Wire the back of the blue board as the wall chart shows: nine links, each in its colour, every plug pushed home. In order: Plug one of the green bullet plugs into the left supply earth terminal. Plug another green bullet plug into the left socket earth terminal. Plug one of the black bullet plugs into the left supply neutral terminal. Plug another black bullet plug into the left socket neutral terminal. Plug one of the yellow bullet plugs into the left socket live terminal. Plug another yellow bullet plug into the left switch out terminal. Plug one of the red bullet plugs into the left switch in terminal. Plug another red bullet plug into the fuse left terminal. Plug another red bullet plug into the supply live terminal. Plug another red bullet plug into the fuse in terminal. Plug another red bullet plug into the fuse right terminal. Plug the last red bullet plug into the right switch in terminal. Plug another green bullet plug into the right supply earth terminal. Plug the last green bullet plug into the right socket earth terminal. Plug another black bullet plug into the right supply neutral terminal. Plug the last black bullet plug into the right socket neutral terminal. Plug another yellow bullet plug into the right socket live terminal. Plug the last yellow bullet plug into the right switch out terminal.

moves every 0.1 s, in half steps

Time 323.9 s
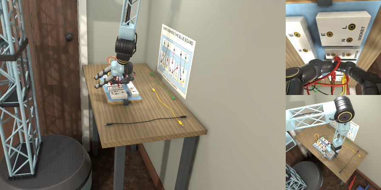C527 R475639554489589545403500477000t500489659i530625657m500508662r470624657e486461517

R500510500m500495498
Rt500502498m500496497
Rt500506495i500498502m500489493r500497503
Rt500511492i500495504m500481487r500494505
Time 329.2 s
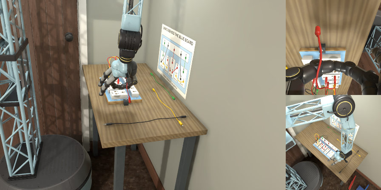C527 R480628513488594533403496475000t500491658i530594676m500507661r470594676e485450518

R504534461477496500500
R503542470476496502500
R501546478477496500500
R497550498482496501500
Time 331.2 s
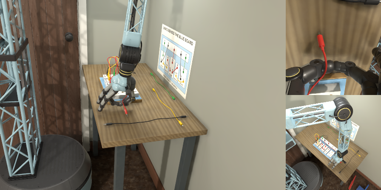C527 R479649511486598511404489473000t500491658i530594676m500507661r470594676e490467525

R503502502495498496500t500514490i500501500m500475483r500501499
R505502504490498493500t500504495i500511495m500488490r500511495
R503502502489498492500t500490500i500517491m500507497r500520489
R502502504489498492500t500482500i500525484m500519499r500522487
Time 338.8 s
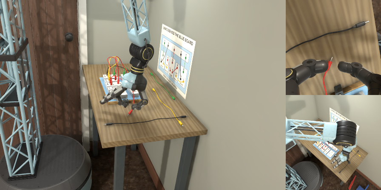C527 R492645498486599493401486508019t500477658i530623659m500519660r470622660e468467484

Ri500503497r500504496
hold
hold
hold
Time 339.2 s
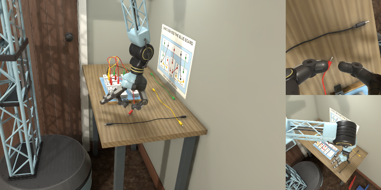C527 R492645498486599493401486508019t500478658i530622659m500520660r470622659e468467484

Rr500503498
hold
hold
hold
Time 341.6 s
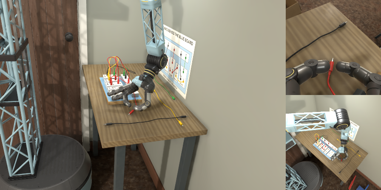C527 R495649505459572444412485546012t500481658i530624658m500516660r470619662e490489525

R500504503493500502500r500503497
Ri500502498r500503498
Rr500504497
R500496500500502500500
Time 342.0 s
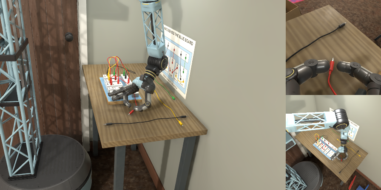C527 R495650505458570442412486546013t500481658i530623659m500517660r470622660e490491527

R500474500502510497500r500504496
R501446498505522494500i500503497r500500499
R502408497507542490500r500503497e481412428
R500378497510560487500r500507494e465388401
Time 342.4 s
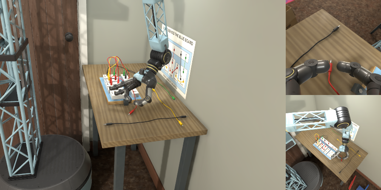C527 R495642505454573449418488555013t500481658i530623659m500517660r470619662e488480520

R500372493510576483500r500506495e447380388
R499384492510588477500e430390380
R499410492508594476500r500502498
R499432492504596475500
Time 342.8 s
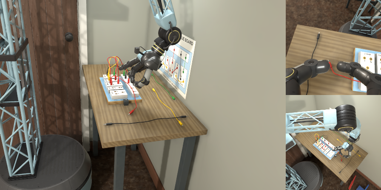C527 R495614505448584487467494594013t500481658i530622659m500517660r470624658e475456497

R498452496501598476500
R497464498496596475500r500502498
R495478496494596475500r500503497
R494490498491596476500
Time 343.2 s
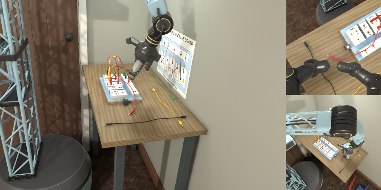C527 R495607505467593515536497593013t500481658i530622659m500517660r470622659e462441484

R494502501488596479500
R494510501486598482500r500504496
R496518502485598486500
R496526502484596491500
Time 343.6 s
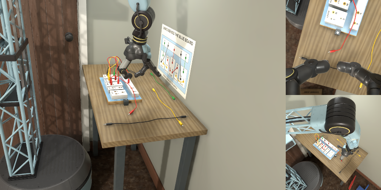C527 R495609506493598520589497546013t500481658i530622659m500517660r470622659e459432485

R498540503482596494500
R498558503481596496500
R499588504483588500500
R499614502483578502500
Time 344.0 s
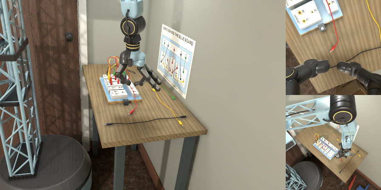C527 R495621506504600508597497478013t500481658i530622659m500517660r470622659e472438500

R500628500486564502500
R502624501489548502500
R499596502493528502500
R499564502496512499500
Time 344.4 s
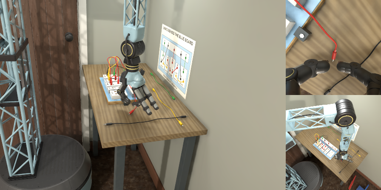C527 R494646506503600499583497444013t500481658i530622659m500517660r470622659e483461510

R499532502
R499512502498500499500
hold
hold
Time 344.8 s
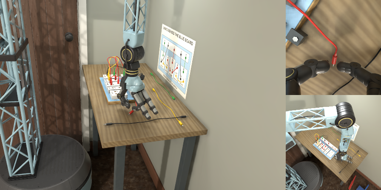C527 R495650506503600498582496443013t500481658i530622659m500517660r470622659e484465511

hold
R500504500500504500500
R503508500500510500500
R504510498500512500500
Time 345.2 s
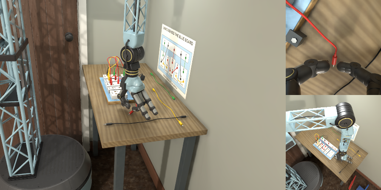C527 R495651506503600498580496440013t500481658i530622659m500517660r470622659e484466511

R504510498500512500500
R503510500500508500500
R501510498500506500500
R500510500
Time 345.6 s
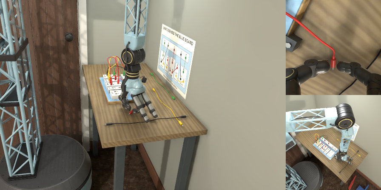C527 R495653506503600498576496435013t500481658i530622659m500517660r470622659e485468511

R500508500
R500508500
R500510500
R500510500
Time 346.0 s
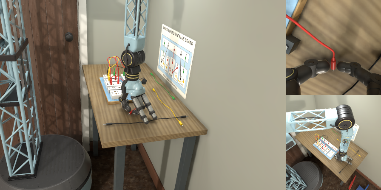C527 R495655506503600498575496434013t500481658i530622659m500517660r470622659e485470511

R500510500
hold
R500500500
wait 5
Ri500502498m500499500r500503497
Rt500503500m500496500
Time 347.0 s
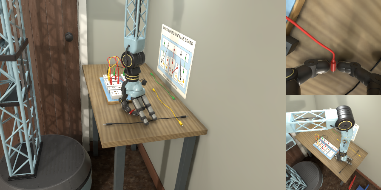C527 R495656505503600498575496434013t500481658i530622659m500517660r470622659e485471511

Rt500505500m500495500
Ri500503497m500495500r500503497
Rt500499500m500499499
Rt500504497i500501499m500490494r500501499
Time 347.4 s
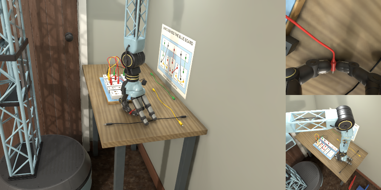C527 R495656505503600498575496434007t500484658i530621660m500514661r470621660e485471511

Rt500509494i500498502m500482488r500498501
Rt500514491i500494504m500477485r500495504
Rt500513492i500493506m500479487r500493505
Rt500514492i500492506m500479487r500495504
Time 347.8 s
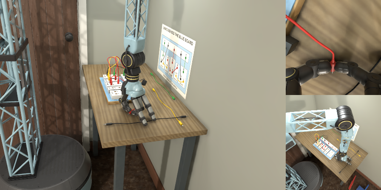C527 R496656505503600498575496434004t500484656i530615665m500511659r470613666e485471511

Ri500492505m500478487r500496503
Ri500492505r500497502
Ri500493505m500478486
R497498500i500492505
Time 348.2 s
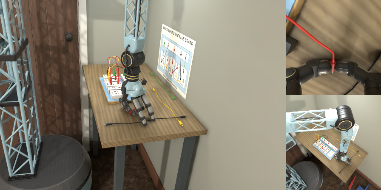C527 R496656505504600497575495434004t500484657i530611668m500511659r470610669e485471511

R497494500i500492505r500497502
R497486500i500497502r500496502
R495478496i500496502r500496502
R493478492
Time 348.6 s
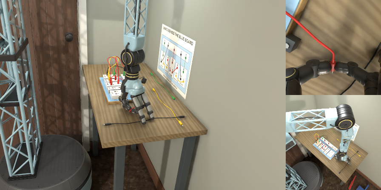C527 R495653505503600497575496434004t500484657i530605672m500511659r470606671e484468510

R488484489r500495503
R492490491i500497502r500494503
R496496495i500496502
hold
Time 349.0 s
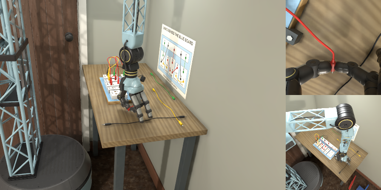C527 R493651503503600498575496434004t500484657i530600674m500511659r470599675e483466509

Ri500499500r500497501
Ri500498500r500497501
R500498497498488499500
R499492492498472496500i500496501r500497501
R496490485498448493500
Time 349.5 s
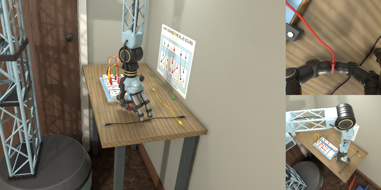C527 R494650503504600497581495442004t500484657i530597675m500511659r470596676e483465507

R496490479496424489500
R496498475497414488500
R496512475498414489500
R497524478499434492500
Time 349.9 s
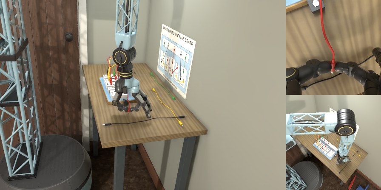C527 R493650498514599501599486499004t500484657i530595676m500511659r470594676e477465497

R498528489499464494500
R500520497500486497500
hold
hold
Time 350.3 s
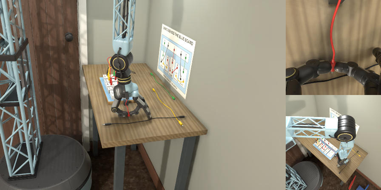C527 R493654496516599503597484516004t500484657i530595676m500511659r470594676e475470493

Rt500514493m500478487
Rt500507497m500489494
R500500500t500499500m500499500
Rm500500499
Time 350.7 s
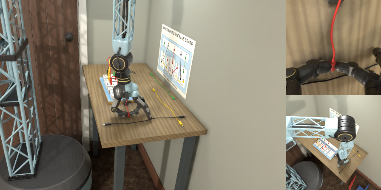C527 R493654496516599503597484516006t500483657i530595676m500513660r470594676e474470492

Rt500499499m500500499
R500490500t500499499m500500499
R500478500500498500500t500499499i500502499m500501499r500502499
R500470500500484503500t500497500m500503500
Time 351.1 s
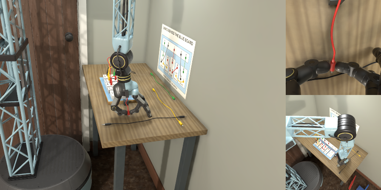C527 R493651496516599503597484518009t500482657i530595675m500514659r470595676e474468492

R501468498502466507500m500503500
R503472500500442513500t500498500i500503499r500503499
R504476498498422516500t500500501i500515492r500514493
R504480501495412516500i500520489r500517491
